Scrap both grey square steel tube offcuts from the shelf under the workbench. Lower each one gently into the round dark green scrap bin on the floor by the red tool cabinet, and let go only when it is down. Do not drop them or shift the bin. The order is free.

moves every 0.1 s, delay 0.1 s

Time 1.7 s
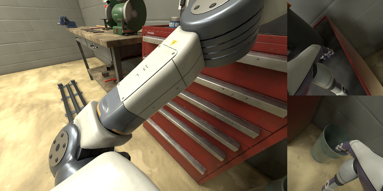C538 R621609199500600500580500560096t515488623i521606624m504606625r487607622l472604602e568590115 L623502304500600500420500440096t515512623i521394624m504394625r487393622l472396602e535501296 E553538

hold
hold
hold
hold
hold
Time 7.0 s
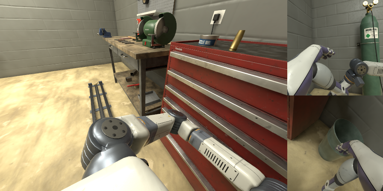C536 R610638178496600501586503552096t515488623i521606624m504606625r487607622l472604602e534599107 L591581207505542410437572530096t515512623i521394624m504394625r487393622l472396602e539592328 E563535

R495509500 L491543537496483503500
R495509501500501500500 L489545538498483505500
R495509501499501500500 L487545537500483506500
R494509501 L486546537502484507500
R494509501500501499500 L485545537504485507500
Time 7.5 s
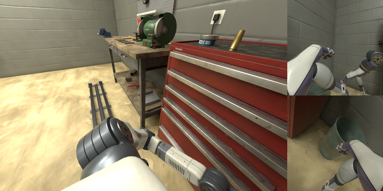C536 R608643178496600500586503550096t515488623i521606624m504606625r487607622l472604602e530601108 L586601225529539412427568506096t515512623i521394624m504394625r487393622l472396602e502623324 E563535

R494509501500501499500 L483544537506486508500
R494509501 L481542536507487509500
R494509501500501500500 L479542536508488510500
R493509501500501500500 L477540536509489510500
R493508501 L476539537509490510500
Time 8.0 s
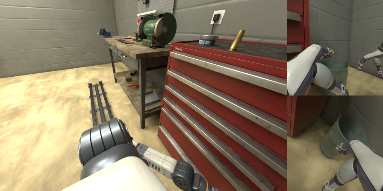C536 R605647179497600501587502549096t515488623i521606624m504606625r487607622l472604602e526603110 L577623244540553425418557496096t515512623i521394624m504394625r487393622l472396602e472628321 E563535

R493508501500501500500 L475537537509491511500
R494508501 L474536538510491512500
R494508501500502499500 L473533538510491512500
R494507501 L474528534509492510500
L484517521506495506500
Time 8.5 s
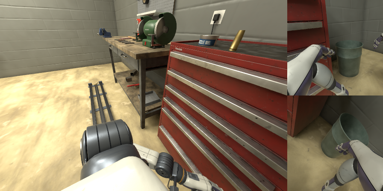C536 R601651180498600501588502547096t515488623i521606624m504606625r487607622l472604602e521604111 L565641264539571442410542490096t515512623i521394624m504394625r487393622l472396602e450622321 E563535

hold
L500501501501500501500
hold
R499500500
R498502500 L492507511503498503500
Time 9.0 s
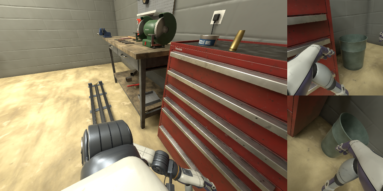C536 R601652180498600501588502547096t515488623i521606624m504606625r487607622l472604602e520605112 L562644267538575446408539489096t515512623i521394624m504394625r487393622l472396602e445620321 E563535

R495504501 L480517526507495508500
R494506501500501500500 L471523538510492512500
R493506502 L468523542510491513500
R494506501 L467520544511491513500
R494505501500500499500 L467517545511492513500
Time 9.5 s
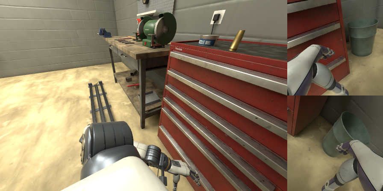C536 R598654180498600501589502546096t515488623i521606624m504606625r487607622l472604602e517606113 L550653283531586460405526483096t515512623i521394624m504394625r487393622l472396602e435613322 E563535

R494505501 L467514545511491513500
R494505502499501499500 L467511546511490513500
R494505502 L466508547512490513500
R494504501 L466506548512490513500
R494504501 L468502547511489512500
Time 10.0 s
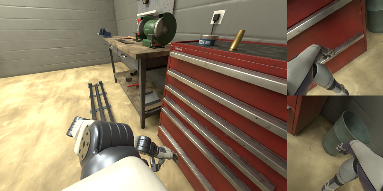C536 R596656181499600500589501545096t515488623i521606624m504606625r487607622l472604602e513607115 L534659306515597480405509471096t515512623i521394624m504394625r487393622l472396602e424600325 E563535

R494504501 L468498547511489511500
R495503501500500499500 L471495542511489509500
R495503501 L475495537510491508500
L484496525506493506500
L493498512503497503500
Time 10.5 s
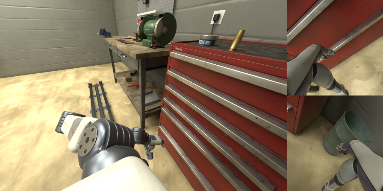C536 R593658181500600500589500545096t515488623i521606624m504606625r487607622l472604602e509607116 L519658327502600499410501456096t515512623i521394624m504394625r487393622l472396602e416590324 E563535

hold
hold
hold
E489504
E463512
E428523
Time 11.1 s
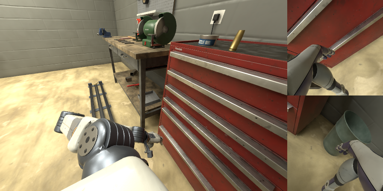C536 R593658182500600500589500546096t515488623i521606624m504606625r487607622l472604602e510607116 L518658329500600500411500454096t515512623i521394624m504394625r487393622l472396602e415589323 E562536

E398533
E382538
E384538
E403531
E437520
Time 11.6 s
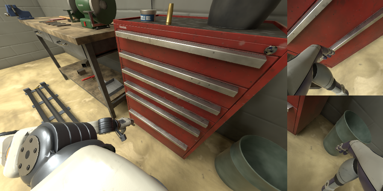C545 R604655233500600500557500582096t515488623i521606624m504606625r487607622l472604602e561603135 L468654327500600500443500418096t515512623i521394624m504394625r487393622l472396602e380585274 E534545

hold
hold
hold
hold
hold
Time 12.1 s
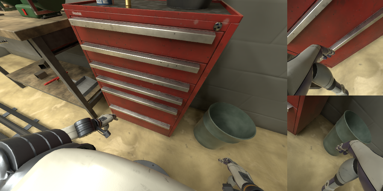C549 R601653256500600500538500593096t515488623i521606624m504606625r487607622l472604602e580602152 L447653318500600500462500407096t515512623i521394624m504394625r487393622l472396602e373584247 E522549

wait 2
B500502500
B500507500
B500513500
B500519500
B500524500
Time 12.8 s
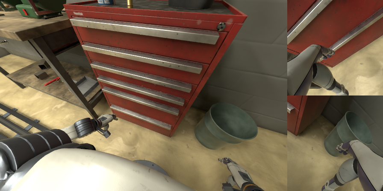C549 R601653256500600500538500593096t515488623i521606624m504606625r487607622l472604602e581602151 L447653318500600500462500407096t515512623i521394624m504394625r487393622l472396602e374584247 E522549

B500530501
B500535501
B500540500
B500544500
B501548500
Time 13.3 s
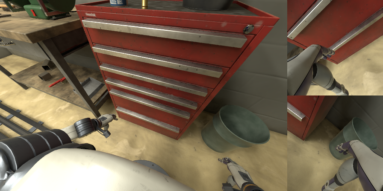C549 R601653256500600500538500593096t515488623i521606624m504606625r487607622l472604602e582602151 L447653318500600500462500407096t515512623i521394624m504394625r487393622l472396602e375584246 E522549

B501553501
B500557501
B500561501
B500563500
B500567500
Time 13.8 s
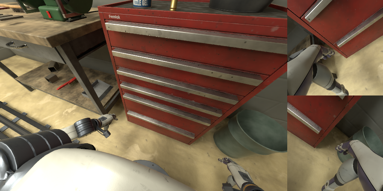C549 R601653256500600500538500593096t515488623i521606624m504606625r487607622l472604602e583602150 L447653318500600500462500407096t515512623i521394624m504394625r487393622l472396602e376584246 E522549

B501569501
B501571501
B500572501
B500574501
B501576501
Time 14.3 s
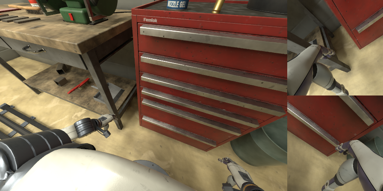C549 R601653256500600500538500593096t515488623i521606624m504606625r487607622l472604602e584602150 L447653318500600500462500407096t515512623i521394624m504394625r487393622l472396602e377584246 E522549

B501576501
B501575501
B501575501
B501574500
B501574500
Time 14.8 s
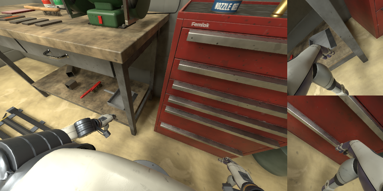C549 R601653256500600500538500593096t515488623i521606624m504606625r487607622l472604602e584602150 L447653318500600500462500407096t515512623i521394624m504394625r487393622l472396602e377584246 E522549

B501573501
B501569501
B501567501
B501563500
B501561501
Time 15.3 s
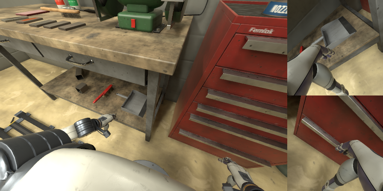C549 R601653256500600500538500593096t515488623i521606624m504606625r487607622l472604602e583602150 L448653318500600500462500407096t515512623i521394624m504394625r487393622l472396602e377584246 E522549

B500558501
B500554501
B501549500
B501545500
B501541500
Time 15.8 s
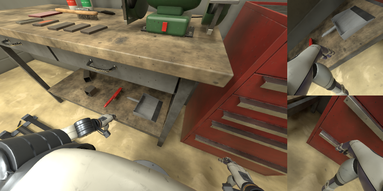C549 R601653256500600500538500593096t515488623i521606624m504606625r487607622l472604602e582602151 L447653318500600500462500407096t515512623i521394624m504394625r487393622l472396602e376584246 E522549

B501536500
B500530500
B500525501
B501520501
B501514500
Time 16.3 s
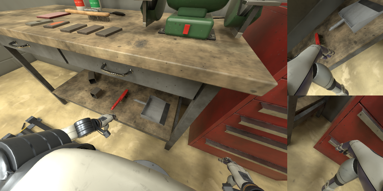C549 R601653256500600500538500593096t515488623i521606624m504606625r487607622l472604602e581602151 L448653318500600500462500407096t515512623i521394624m504394625r487393622l472396602e375584247 E522549

B500509500
hold
B500503499
B500508498
B500514496
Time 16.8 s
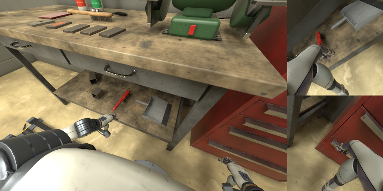C549 R600653256500600500538500593096t515488623i521606624m504606625r487607622l472604602e580602152 L447653318500600500462500407096t515512623i521394624m504394625r487393622l472396602e373584247 E522549

B500520495
B501526494
B501531493
B500536491
B499541490
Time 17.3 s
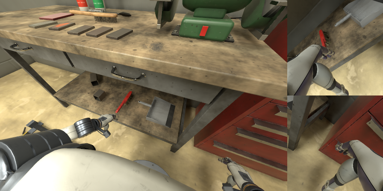C549 R601653256500600500538500593096t515488623i521606624m504606625r487607622l472604602e582602151 L447653318500600500462500407096t515512623i521394624m504394625r487393622l472396602e375584246 E522549

B499545489
B500549488
B499553487
B498558486
B497562485
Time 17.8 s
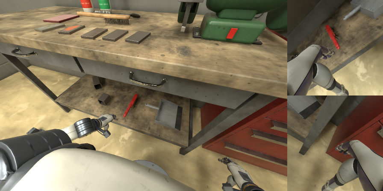C549 R600653256500600500538500593096t515488623i521606624m504606625r487607622l472604602e583602151 L447653318500600500462500407096t515512623i521394624m504394625r487393622l472396602e376584246 E522549

B496564484
B496566483
B495569483
B493571483
B492574482
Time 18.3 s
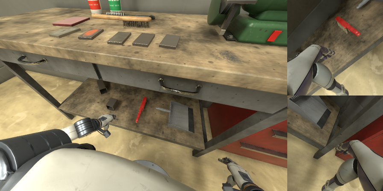C549 R601653256500600500538500593096t515488623i521606624m504606625r487607622l472604602e584602151 L447653318500600500462500407096t515512623i521394624m504394625r487393622l472396602e377584245 E522549

B491574482
B490575482
B490575481
B488575481
B487573482
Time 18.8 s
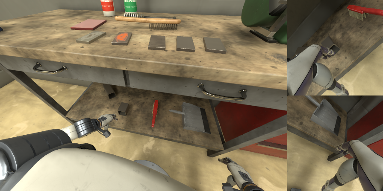C549 R601653256500600500538500593096t515488623i521606624m504606625r487607622l472604602e585602151 L448653318500600500462500407096t515512623i521394624m504394625r487393622l472396602e377584245 E522549

R500500499 B487573482
B486571482
B485568483
B484566484
B484563484
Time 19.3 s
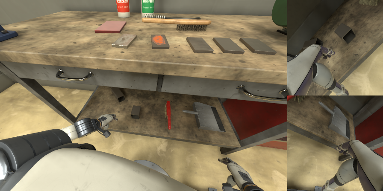C549 R601653256500600500538500593096t515488623i521606624m504606625r487607622l472604602e584602152 L447653318500600500462500407096t515512623i521394624m504394625r487393622l472396602e377584246 E522549

B485560485
B485556486
B485552487
B486548487
B487543488
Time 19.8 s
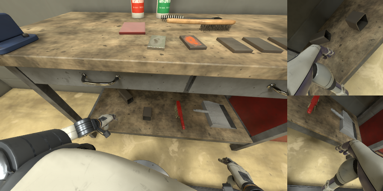C549 R601653256500600500538500593096t515488623i521606624m504606625r487607622l472604602e583602152 L448653318500600500462500407096t515512623i521394624m504394625r487393622l472396602e376584247 E522549

B488538490
B489534492
B491529493
B492524493
B493519495
